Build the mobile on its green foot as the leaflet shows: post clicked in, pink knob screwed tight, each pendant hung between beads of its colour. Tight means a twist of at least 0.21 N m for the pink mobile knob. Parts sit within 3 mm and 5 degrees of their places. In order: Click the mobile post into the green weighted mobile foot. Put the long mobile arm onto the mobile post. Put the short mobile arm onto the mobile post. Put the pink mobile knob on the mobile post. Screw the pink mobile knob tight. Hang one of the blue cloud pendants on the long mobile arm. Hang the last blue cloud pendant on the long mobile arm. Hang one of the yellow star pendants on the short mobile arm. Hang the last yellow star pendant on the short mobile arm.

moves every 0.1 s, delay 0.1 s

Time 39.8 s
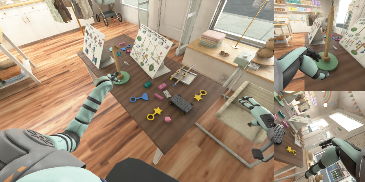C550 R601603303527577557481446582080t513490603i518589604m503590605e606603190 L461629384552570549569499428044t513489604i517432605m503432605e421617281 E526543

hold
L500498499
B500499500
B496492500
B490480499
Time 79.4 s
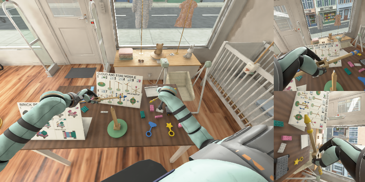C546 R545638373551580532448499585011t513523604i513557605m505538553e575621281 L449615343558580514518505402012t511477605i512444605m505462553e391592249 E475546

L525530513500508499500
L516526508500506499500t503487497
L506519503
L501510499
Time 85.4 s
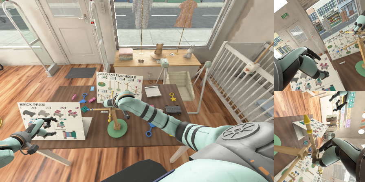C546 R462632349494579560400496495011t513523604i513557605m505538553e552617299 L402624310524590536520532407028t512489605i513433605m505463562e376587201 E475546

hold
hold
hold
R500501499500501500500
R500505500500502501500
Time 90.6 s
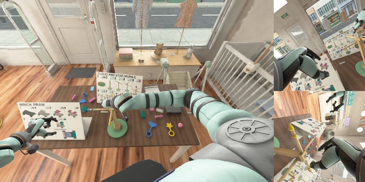C546 R462628345495579561400494499028t512511605i512568605m505536562e560587327 L402624310524590536520532407028t512489605i513433605m505463562e376587201 E475546

hold
hold
R502499500
Rt500499500i501501500m500500501
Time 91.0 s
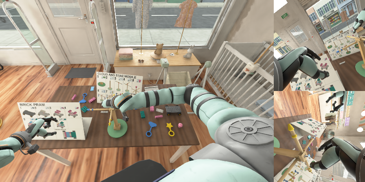C546 R462628345495579561400495499028t512511605i512568605m505536562e560587327 L402624310524590536520532407028t512489605i513433605m505463562e376587201 E475546

Rt500494501i502507501m499502512
Rt500486500i504513500m499511529
Rt501482499i505518499m500536539
Rt501484498i505512499m501545529
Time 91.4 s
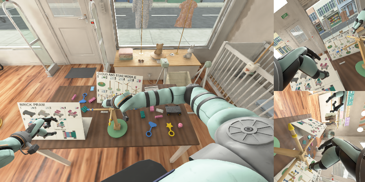C546 R462628346495579561400495499045t512502605i515578606m504541584e560587327 L402624310524590536520532407028t512489605i513433605m505463562e376587201 E475546

Ri504507498m501540512
Rt500496499i502503499m501522501
Rm500510500
Ri500500501m500501500
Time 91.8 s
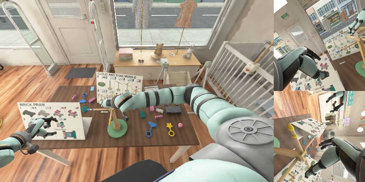C546 R462628346495579561400495499080t513489603i520589604m505587605e560587327 L402624310524590536520532407028t512489605i513433605m505463562e376587201 E475546

R506499499500503501500t500506501i500489501m500491500
R514499500498507502500t500511501i500485501m500488500
R528498502496513504500t500512501m500488500
R542499503495519506500t500513500i500497499m500495500
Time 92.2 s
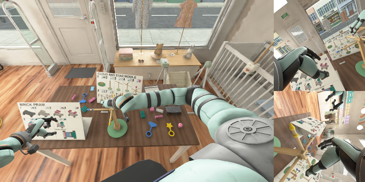C546 R466628346498581559401492507067t513497604i520576606m505578605e566589325 L402624310524590536520532407028t512489605i513433605m505463562e376587201 E475546

R553500504494524508500t500505500i500495500m500495500
R560501504494526508500t500505500m500496500e543507478
R562504504494526507500t500503500i500497500m500498500e544502477
R562506505494525507500t500509500i500496500m500497500e543499475
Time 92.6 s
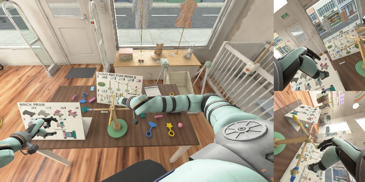C546 R490629347508587550411483543053t513506605i520571605m505572605e584592315 L402624310524590536519532407028t512489605i513433605m505463562e376587201 E475546

R561508506494524507500t500501500i500499500m500499500e542495473
R561511505494523507500e539491472
R561514505494523507500i500501500e537488472
R561517505494523506500i500501500e532488473
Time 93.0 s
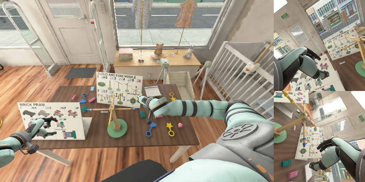C546 R517634349513592536434480573049t513509605i520570605m505571605e602588303 L402624310524590536519532407028t512489605i513433605m505463562e376587202 E475546

R559520504495522506500e527487475
R558523504495521506500
R556527504495521506500
R554530504495521506500
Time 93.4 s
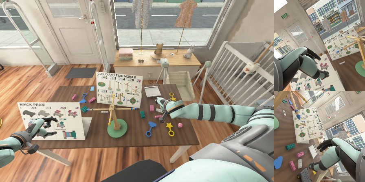C546 R543644351513596523464483591050t513508605i520570605m505571605e613582292 L402624310524590536519532407028t512489605i513433605m505463562e375587202 E475546

R551533504495520505500
R549536504495519505500e504504487
R546540503495519505500e501508489
R543543503495518505500
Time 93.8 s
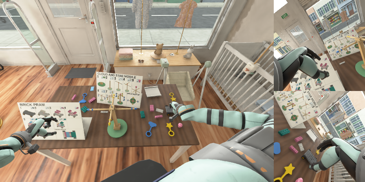C546 R565660353509599512494489599050t513508605i520570605m505571605e615584286 L402624310524590536519532407028t512489605i513433605m505463562e375587202 E475546

R540546503495518505500
R537547502496517505500
R531545502497515504500
R523541501497512503500
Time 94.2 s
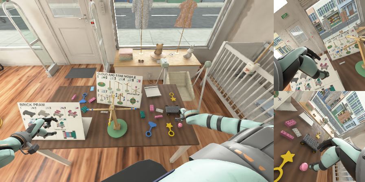C546 R583682354503600502521497598050t513508605i520570605m505571605e610594283 L402624310524590536519532407028t512489605i513433605m505463562e375587202 E475546

R514531500498508502500e485517504
R506519501
R502509500500501500500
hold
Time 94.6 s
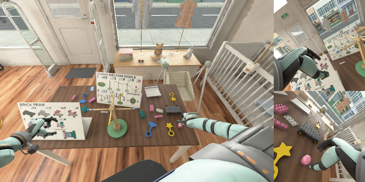C546 R588694354500600500531500595050t513508605i520570605m505571605e605600284 L402624310524590536519532407028t512489605i513433605m505463562e375587202 E475546

hold
hold
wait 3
R499499500
hold
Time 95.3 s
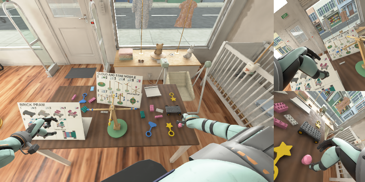C546 R588695354500600500531500595050t513508605i520570605m505571605e605600284 L402624310524590536519532407028t512489605i513433605m505463562e375587202 E475546

hold
hold
R499504499
R498510499
R498515499501501500500
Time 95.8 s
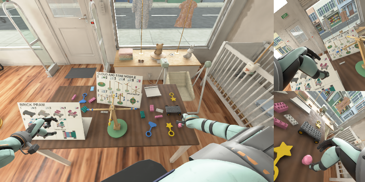C546 R588697354500600500531500595050t513508605i520570605m505571605e603602284 L402624310524590536519532407028t512489605i513433605m505463562e375587202 E475546

R498518499
R498516499
R499511499
R500507499
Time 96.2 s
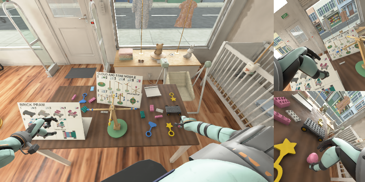C546 R587704354500600500532500595050t513508605i520570605m505571605e598607284 L402624310524590536519532407028t512489605i513433605m505463562e375587202 E475546

R500505499
hold
hold
hold
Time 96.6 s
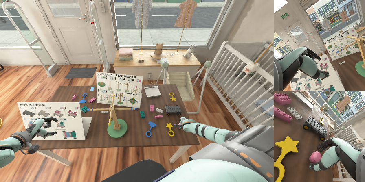C546 R587706354500600500532500595050t513508605i520570605m505571605e596608285 L402624310524590536519532407028t512489605i513433605m505463562e375587202 E475546

Rt500505500i500495500m500495500
hold
Rt500505500i500495500m500495500
Rt500504500i500495500m500495500
Rt500504500i500495500m500495500
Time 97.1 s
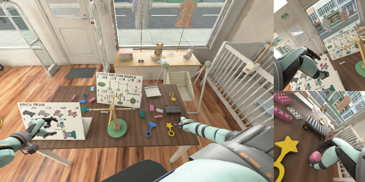C546 R587706354500600500532500595040t513513605i520565605m505565605e596608285 L402624310524590536519532407028t512489605i513433605m505463562e375587202 E475546

Rt500504500i500495500m500495500
Rt500504500i500495500m500495500
Rt500504500i500495500m500495500
Rt500505500i500495500m500495500
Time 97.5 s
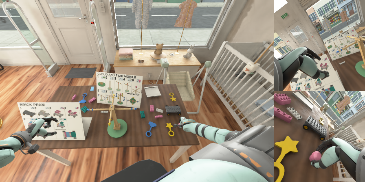C546 R587706354500600500532500595028t513517605i520558605m505559605e596608285 L402624310524590536519532407028t512489605i513433605m505463562e375587202 E475546

Rt499500500i500495500m501500500
Rt500505499i500499499m500498499
Rt501510498i499497499m500496498
Rt501515497i499496499m499494498
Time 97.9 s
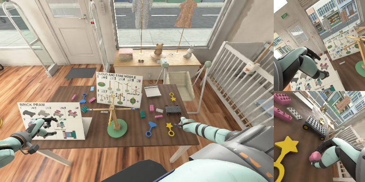C546 R587706354500600500532500595027t513518605i520557605m505558605e596608285 L402624310524590536519532407028t512489605i513433605m505463562e375587202 E475546

Rt501513497i499495499
Rt501513497i499493498m500493498
hold
hold
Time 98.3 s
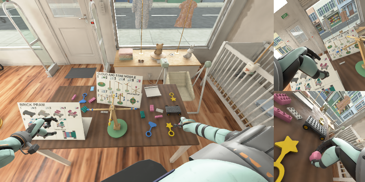C546 R587706354500600500532500595025t513519604i520557605m505558605e596608285 L402624310524590536519532407028t512489605i513433605m505463562e375587202 E475546

R500497500
R500495500
R501492499
R501490499
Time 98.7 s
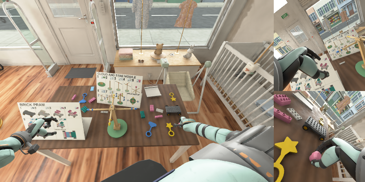C546 R587705354500600500532500595025t513519604i520556605m505557605e597608284 L402624310524590536519532407028t512489605i513433605m505463562e375587202 E475546

R499485499
R499480500
R498475499500499500500e517483501
R494470499500497500500
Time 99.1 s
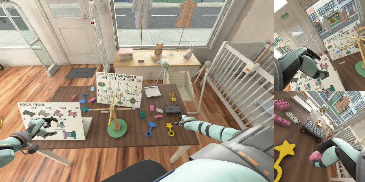C546 R586697354500600501532499595025t513519604i520556605m505557605e603602284 L402624310524590536519532407028t512489605i513433605m505463562e375587202 E475546

R484465499500492501500
R473461499500487501500
R465459498499482500500
R458458497499479500500
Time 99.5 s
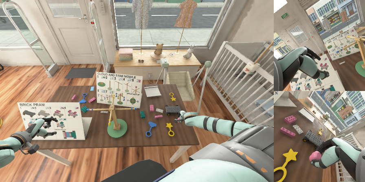C546 R576680354500600501513499599025t513519604i520556605m505557605e611592285 L402624310524590536519532407028t512489605i513433605m505463562e375587202 E475546

R455457497500479501500
R455457498500479501500e505472520
R455456498500479501500
R456456498499479500500
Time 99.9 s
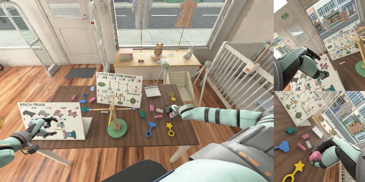C546 R556662353500600501482499598025t513519604i520556605m505557605e613581293 L402624310524590536519532407028t512489605i513433605m505463562e375587202 E475546

R455456497499479500500
R455456497500479501500
R455456498500479501500
R455456498499478501500
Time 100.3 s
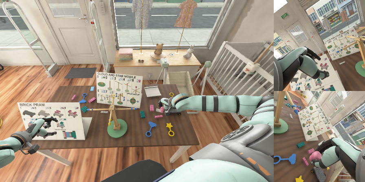C546 R539645352500600501455499589025t513519604i520556605m505557605e612574300 L402624310524590536520532407028t512489605i513433605m505463562e375587202 E475546

R458457498499479501500
R461461498500481501500
R470470498500485501500
R481479499500490501500
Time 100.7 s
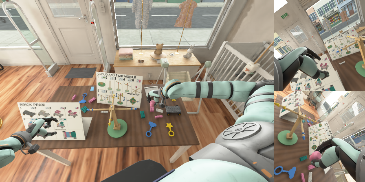C546 R521629351500600501431499572025t513519604i520556605m505557605e606567310 L402624310524590536520532407028t512489605i513433605m505463562e376587202 E475546

R491489499500495501500
R498496499
hold
hold
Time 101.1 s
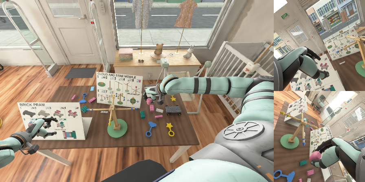C546 R518625351499600500426499568025t513519604i520556605m505557605e604565312 L402624310524590536519532407028t512489605i513433605m505463562e376587202 E475546

hold
hold
B500503496
B500511484
B501521469
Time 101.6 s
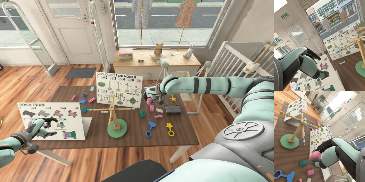C546 R517625351499600500426499568025t513519604i520556605m505557605e603565310 L402624310524590536519532407028t512489605i513433605m505463562e373587202 E475546

B501531454
B502539443
B503544436
B503545434
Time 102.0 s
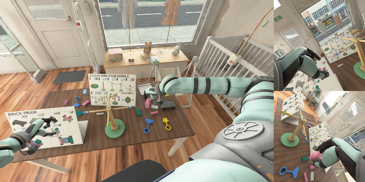C546 R516625351499600500426499568025t513519604i520556605m505557605e602565309 L401624310524590537520532407028t512489605i513433605m505463562e371586203 E475546

B502544436
B502539443
B502531454
B501522468
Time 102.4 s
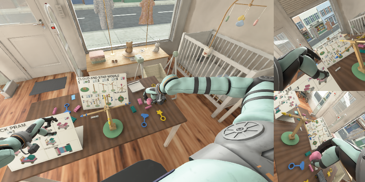C546 R518625351499600501426499568025t513519604i520556605m505557605e606565312 L403624310525590537520532407028t512489605i513433605m505463562e375587204 E475546

B500511484
hold
hold
hold
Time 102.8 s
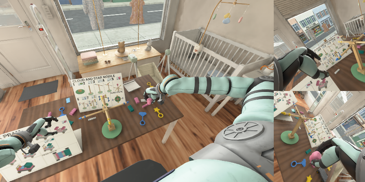C546 R518625351499600500426499568025t513519604i520556605m505557605e605565313 L403624310524590536519532407028t512489605i513433605m505463562e377587202 E475546

hold
hold
R489497498500496500500
R480497497500492500500
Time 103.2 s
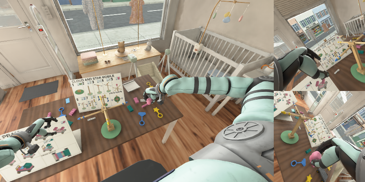C546 R517625351499600500426499567025t513519604i520556605m505557605e603566313 L402624310524590536519532407028t512489605i513433605m505463562e375587202 E475546

R468497497501487500500
R457496498501482500500
R448495497500479500500
R443495496500478500500
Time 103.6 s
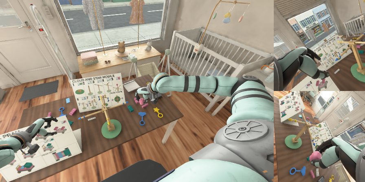C546 R501624350499600500412499548025t513519604i520556605m505557605e590571322 L402624310524590536519532407028t512489605i513433605m505463562e375587202 E475546

R442495496501478500500
R442494496501478500500
R443494496501478501500
R443495496501478501500
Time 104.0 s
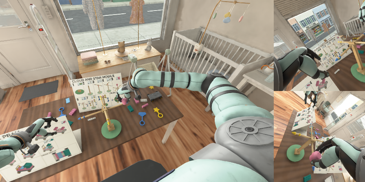C546 R475623349500600501401500516025t513519604i520556605m505557605e567575331 L402624310524590536520532407028t512489605i513433605m505463562e376587201 E475546

R447497496500479501500
R453500497500481501500
R466505498501486501500
R479509498501491501500
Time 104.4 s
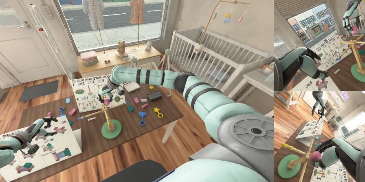C546 R452623348499600500401499485025t513519604i520556605m505557605e544576332 L402624310524590536520532407028t512489605i513433605m505463562e376587201 E475546

R492510499501496500500
R500508500
hold
R502500500
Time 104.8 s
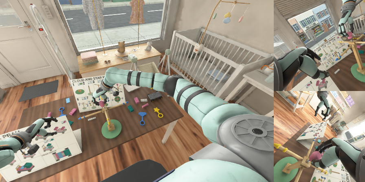C546 R448628348500600501402500479025t513519604i520556605m505557605e540578331 L403624310524590536520532407028t512489605i513433605m505463562e376587201 E475546

hold
hold
hold
hold
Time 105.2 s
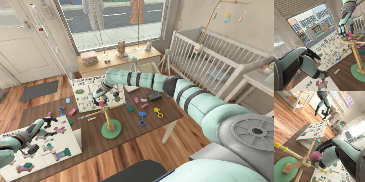C546 R448628348499600501402500479025t513519604i520556605m505557605e540578331 L402624310524590536520532407028t512489605i513433605m505463562e376587201 E475546

R502498499
R503498498
hold
hold
hold
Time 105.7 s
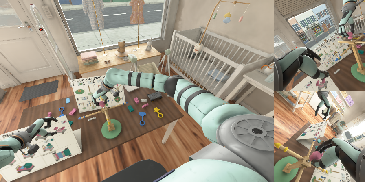C546 R449628347499600501402500479025t513519604i520556605m505557605e540578331 L402624310524590536520532407028t512489605i513433605m505463562e376587201 E475546

R503500500
R504502500
R504504500
R503506500
R502507500
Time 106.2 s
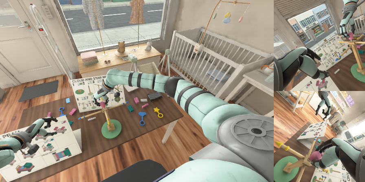C546 R450629348499600501402500479025t513519604i520556605m505557605e541579331 L402624310524590536520532407028t512489605i513433605m505463562e376587201 E475546

R502506499
R502504499
R502503499
hold
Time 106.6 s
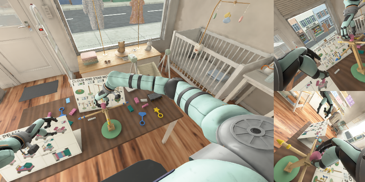C546 R450633348499600501402500479025t513519604i520557605m505558605e541581330 L402624310524590536520532407028t512489605i513433605m505463562e376587201 E475546

R502500499
hold
hold
R502500500500520500500
R502500500500540500500e514500502
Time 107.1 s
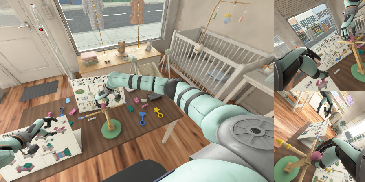C546 R450633348500600501401500484025t513519604i520556605m505558605e541581330 L402624310524590536520532407028t512489605i513433605m505463562e376587201 E475546

R502500499500546500500
R502501499500547500500
R501501500500547500500
R502500500501547500500
